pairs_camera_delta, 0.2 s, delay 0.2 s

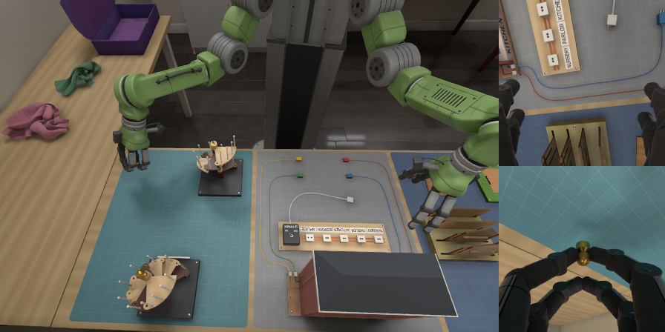R -362 -3 776, -31 73 61, 65 63 -42, 7, tips 18 -10 145, 18 14 145, -18 5 145, -18 -5 145. L 420 88 637, -15 61 78, 23 -75 62, 126, tips 18 74 147, 18 -74 147, -18 -74 147, -18 74 147. Base. Camera 734, -3 -54 -84

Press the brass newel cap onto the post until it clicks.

R: position x=+67 y=-7 z=-76 rotation rx=+0.1 ry=+1.5 rz=+1.8 grip=-7 thumb thumb_x=+0 thumb_y=+22 thumb_z=-12 index index_x=+0 index_y=-32 index_z=-18 middle middle_x=+0 middle_y=-31 middle_z=-21 ring ring_x=+0 ring_y=+30 ring_z=-20 | L: position x=+0 y=+0 z=+0 rotation rx=+0.0 ry=+0.0 rz=+0.0 | base forward=+0 left=+0 turn_left=+0.0
